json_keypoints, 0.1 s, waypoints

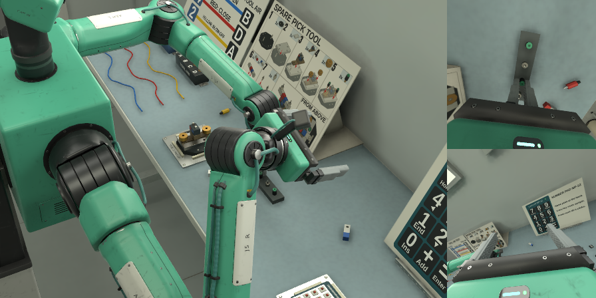R 435 -426 1359, 90 18 -40, 4 -94 -34, 110. L 556 3 907, -1 0 -100, -100 1 1, 11. Base. Camera -122 -1189 2125, 33 69 -64, 89 -45 -2
{"right": {"points": [326.8, -447.0, 1407.6, 432.1, -364.4, 1381.2, 436.9, -486.7, 1337.4]}, "left": {"points": [557.0, 2.6, 1027.2, 540.9, 3.1, 907.3, 571.5, 2.8, 907.1]}, "base": [0.0, 0.0, 0.000]}

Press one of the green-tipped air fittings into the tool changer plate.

{"right": {"points": [326.9, -447.6, 1407.3, 432.3, -364.9, 1380.9, 437.1, -487.3, 1337.3]}, "left": {"points": [557.5, 2.8, 1027.4, 547.0, 2.8, 907.4, 567.0, 2.5, 907.4]}, "base": [0.3, -0.7, 0.000]}
